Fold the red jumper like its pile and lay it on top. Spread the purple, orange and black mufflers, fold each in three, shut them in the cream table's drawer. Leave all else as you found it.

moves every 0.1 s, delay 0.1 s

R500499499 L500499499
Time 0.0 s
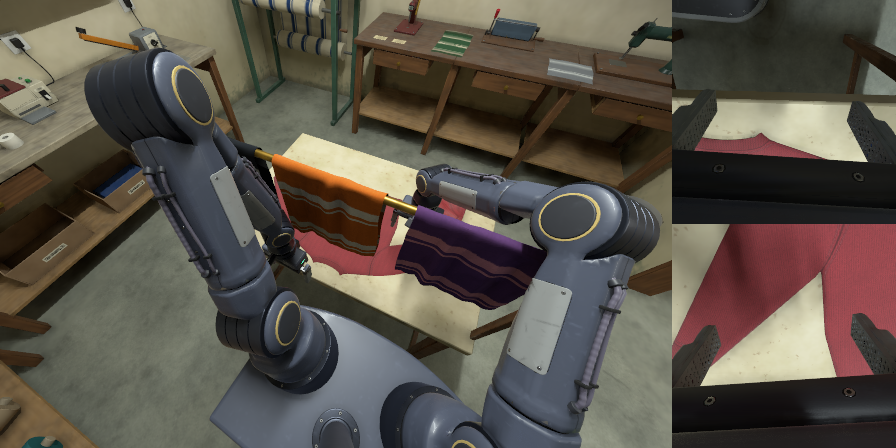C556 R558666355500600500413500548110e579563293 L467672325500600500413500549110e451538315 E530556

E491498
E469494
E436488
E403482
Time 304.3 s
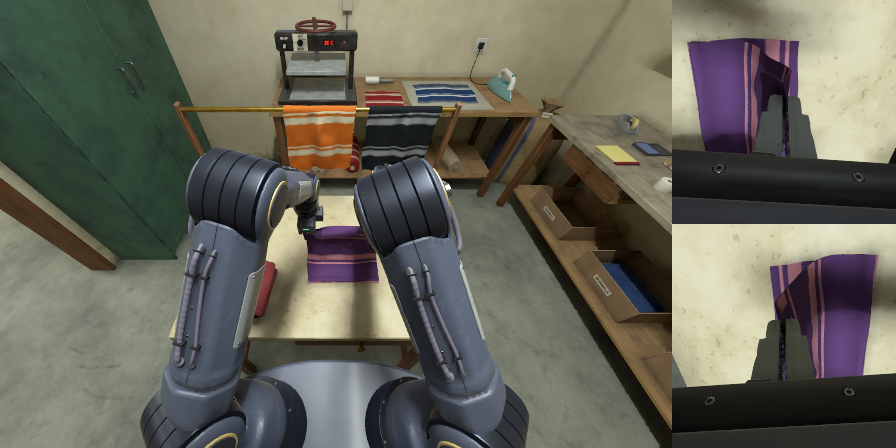C550 R529654377500598520501520402003e519552302 L479658377500598520499480598002e473551305 E500550

R500513515498500500500 L499514514498500500500
R500513514498500500500 L500514514498500500500
R501514514498500500500 L500514514
R501515514498500500500 L500514514498500500500
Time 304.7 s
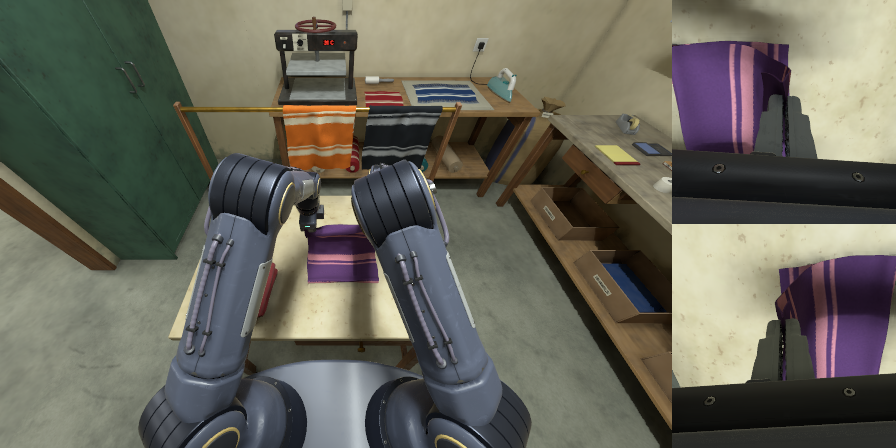C550 R529661384500599516501516401003e519559309 L479665383500599517499483599002e473558312 E500550

R500514514 L500514514498500500500
R500511511499500500500 L500512511
R500508507e499514510 L500508507499500500500e503513509
Re498509505 L500503503e503508505
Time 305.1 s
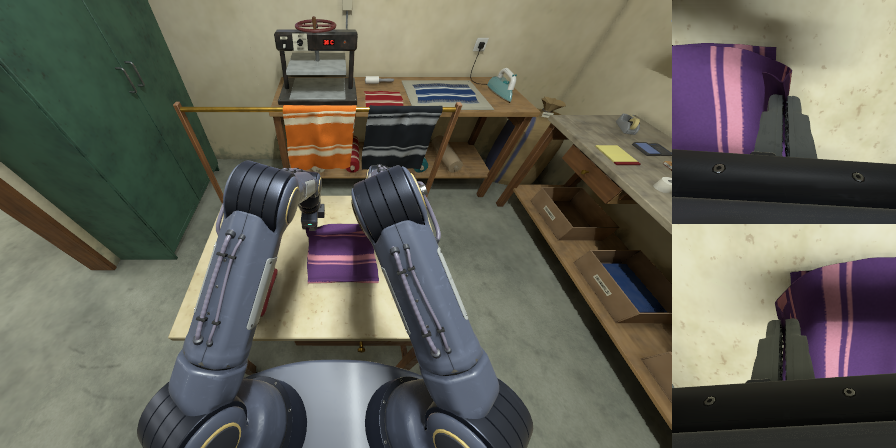C550 R529666389500599514501514401003e519565315 L479670388500599514499486599002e473565317 E500550

R500500500
L500499499
hold
hold
hold
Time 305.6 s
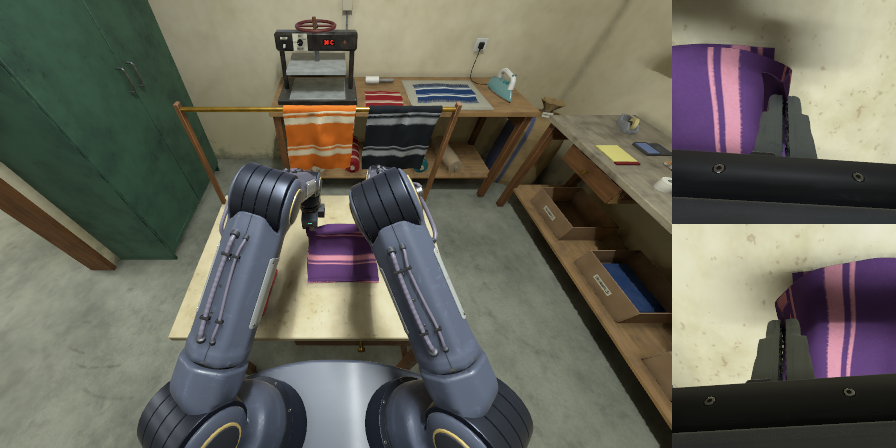C550 R529666389500599514501514401003e519566315 L479670389500599514499486599002e474565317 E500550

R501503499499500500500 L500503499
R503508498498500500500 L500508498499500500500
R503514494498500500500 L501512496498500500500
R501516491497500500500 L500513493498500500500
R500516487497500500500 L499514489498500500500
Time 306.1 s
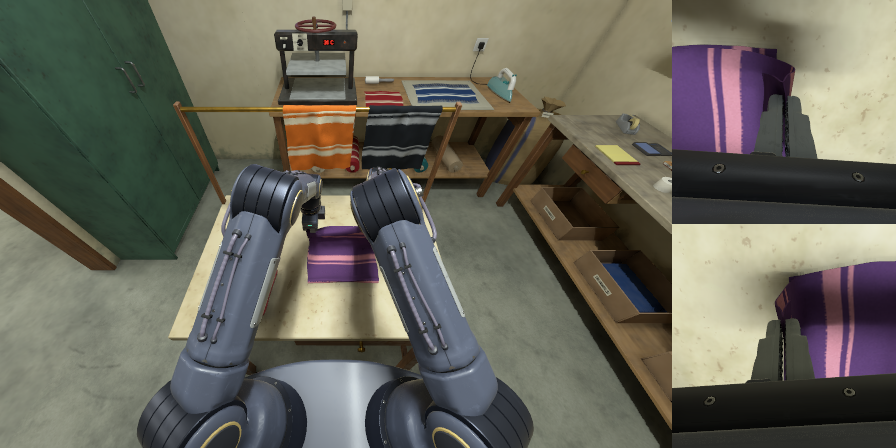C550 R530671388500599512501512401003e519568317 L480674388500599512499488599002e474568319 E500550

R500515485497500500500 L499514487497500500500
R500514484498500500500 L500513486497500500500
R501514484498500500500 L500512486498500500500
R500514483498500500500 L500512486498500500500
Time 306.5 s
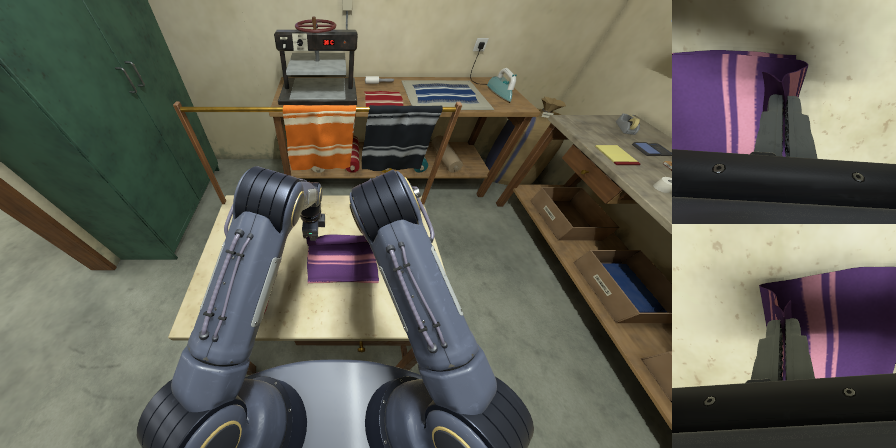C550 R530677382500600508501508400003e519569317 L480680383500600508499492600002e474569320 E500550

R500514483498500500500e496505501 L500511486498500500500
R500513484498500500500e495505501 L500511486498500500500
R500513484498500500500 L500511485498500500500
R500513484498500500500 L500512485498500500500
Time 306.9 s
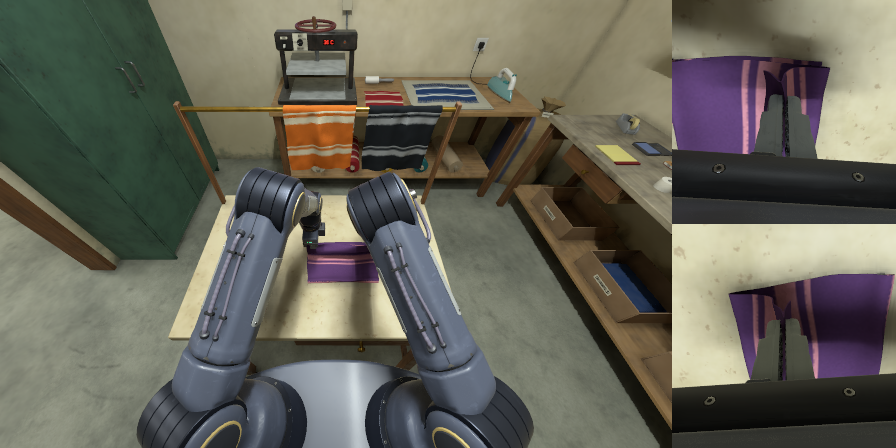C550 R530683376500600505501505400003e518570317 L480685378500600506499494600002e474570320 E500550

R500514483498500500500 L500512485498500500500
R500514484498500500500 L500511486498500500500
R500514483497500500500 L499512486498500500500
R500514485 L499512487498500500500
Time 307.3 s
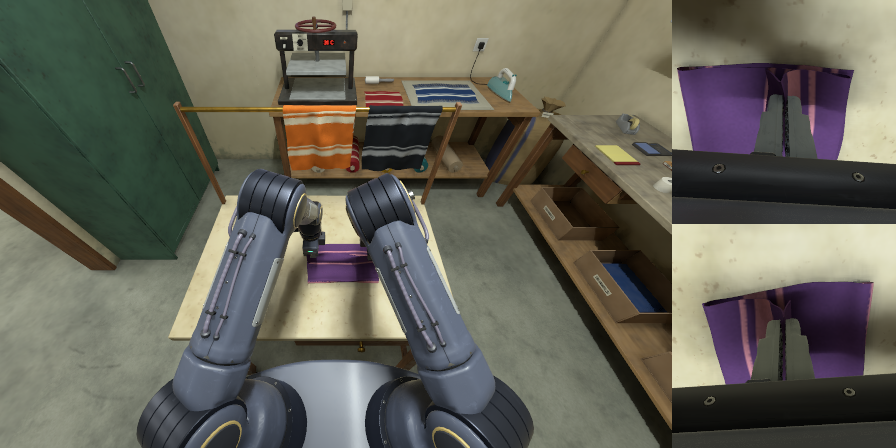C550 R530690369500600502501502400003e517572318 L480691372500600502499498600002e475571321 E500550

R500515485 L500512487498500500500
R500511489 L500510490e505506502
R500508492 L500507493
L500503497
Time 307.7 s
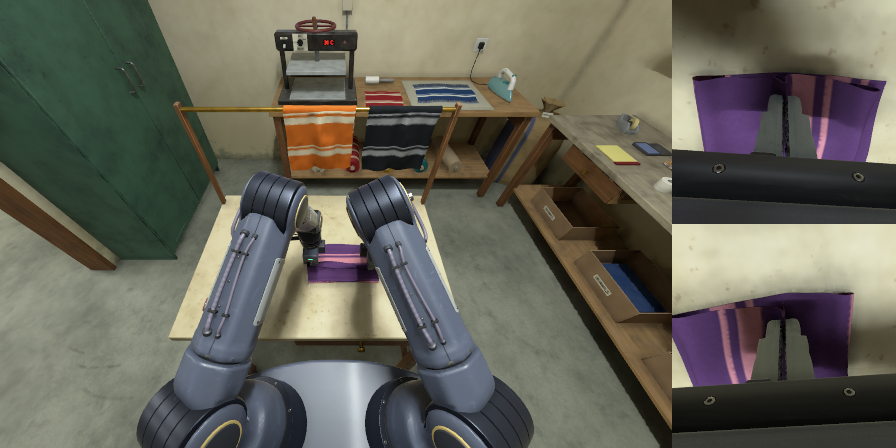C550 R530695364500600500501500400003e518573319 L480696367500600500499500600002e476573322 E500550

hold
hold
L500499499
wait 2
R500495500497500500500 L500495499497500500500
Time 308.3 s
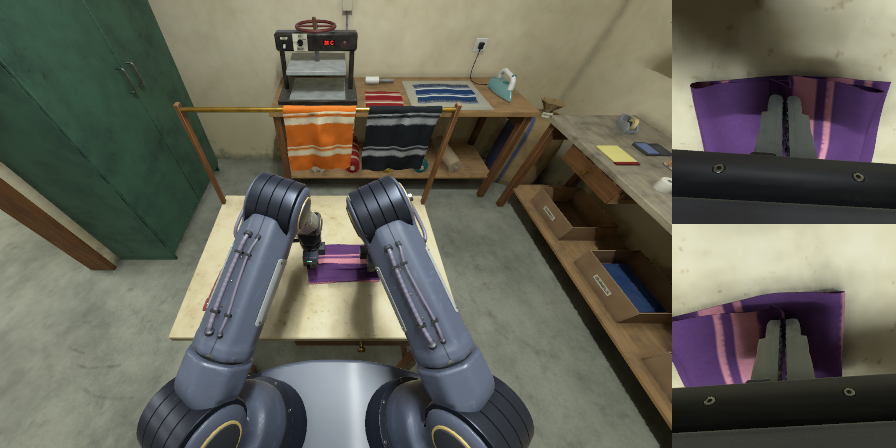C550 R530696363500600500501500400003e518573320 L480696367500600500499500600002e476573322 E500550

R500491500494500500500 L500490499493500500500
R500487501491500500500e497506501 L500486500489500500500
R500484502489500500500e498508503 L500484501487500500500
R500482503486500500500e502511507 L500483501485500500500
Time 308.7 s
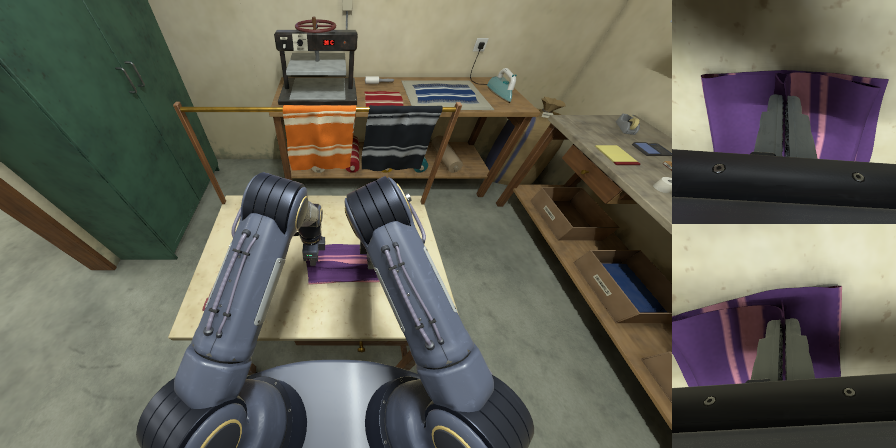C550 R530692364500600490501490400003e517574320 L480692367500599488499512599002e475574322 E500550

R500482503484500500500e507514511 L500484502484500500500
R501486504484500500500e509520514 L500490503484500501500
R500492505484500500500e510528517 L500496505484500501500
R500501508484500500500 L500504508485500500500
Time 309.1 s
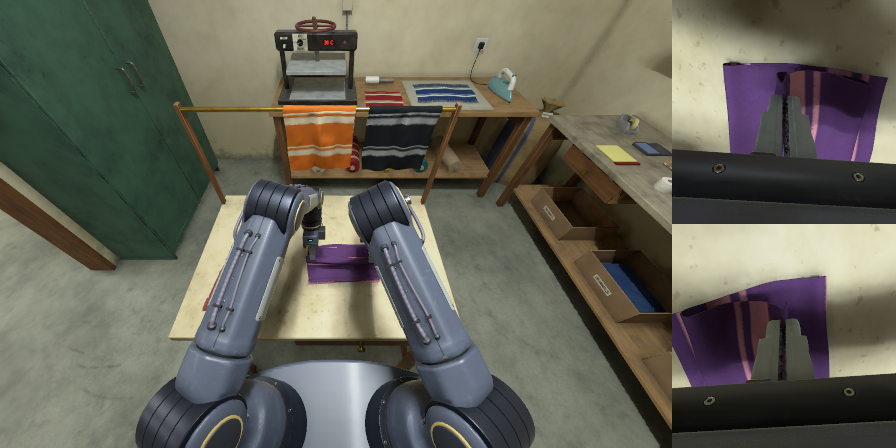C550 R530685367500594465501465406003e520582325 L480687369500593463499537593002e472585328 E500550

R500508509486500500500 L500510510488500500500
R500513510492500500500 L500513510493500500500
R500515510 L500514510499500500500
R500514506504500501500 L500512507505500499500
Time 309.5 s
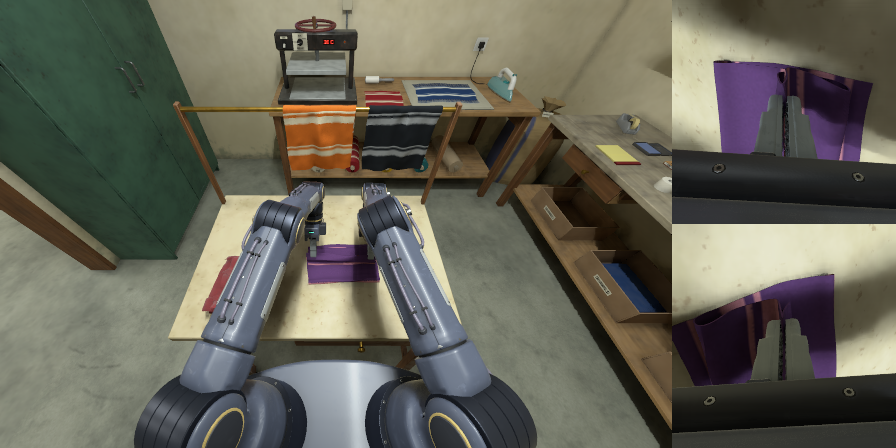C550 R530690371501588453500453412003e525597331 L480692374500588453499547588002e470602333 E500550

R500513502508500501500 L500510503509500499500
R500508497512500500500 L500505498513500500500
R500506492515500500500 L499503494515500500500
R499502488517500500500 L500501489516500500500
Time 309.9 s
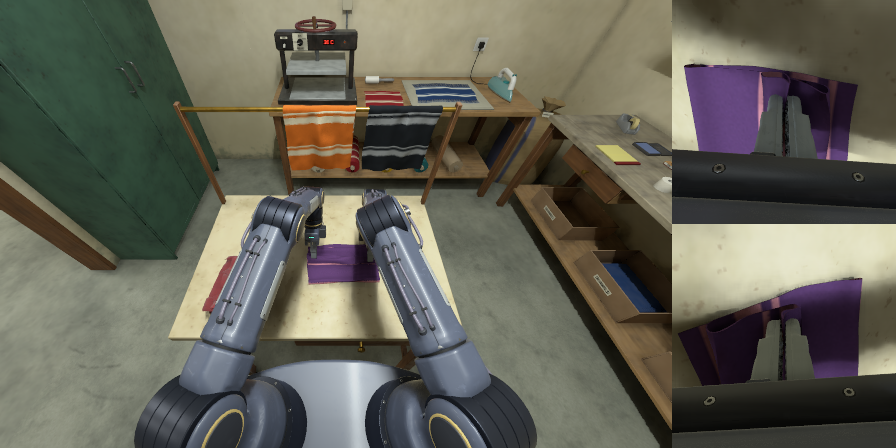C550 R530695370500595468501468405003e522590328 L480695374501595469499531595002e472591330 E500550

R500501487517500500500e485469482 L500501486516500500500
R500501487517500500500 L500501486517500500500
R501500487516500499500 L500501487516500500500
R500499490513500499500 L500500490512500500500
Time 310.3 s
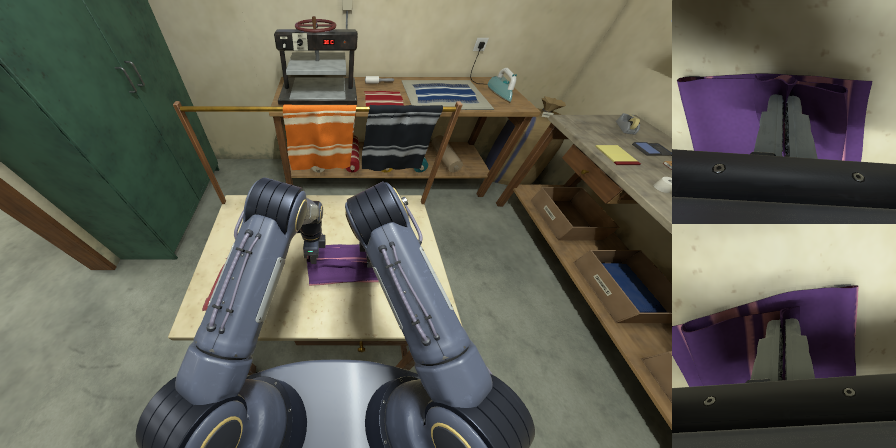C550 R530695366500600492501492400003e517577321 L480695369500600492499508600002e474576324 E500550

R500500492509500500500 L499500493509500500500
R501500496504500500500
hold
L500499499
